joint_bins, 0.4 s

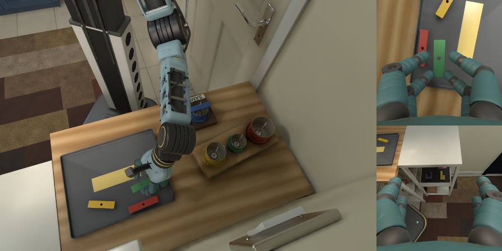R joints -33 29 26 127 -109 63 -131, 391 -289 248, 60 48 -65, 59 -80 -5, 112, tips 19 -66 131, 19 66 131, -19 66 131, -19 -66 131. L joints -3 22 19 86 44 -80 24, 427 400 87, 30 -30 -91, -71 -71 0, 28, tips 19 22 131, 19 -22 131, -19 -16 133, -19 15 133. Torso joints 872. Base. Camera 546 514 734, -45 -7 -89, -27 96 6

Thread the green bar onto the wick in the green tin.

128 128 128 127 128 128 128 255 128 128 128 128 128 128 128 128 128 128 128 128 98 146 173 140 161 105 105 63 128 128 128 128 128 128 128 128 128 128 128 128 128 128 128 128
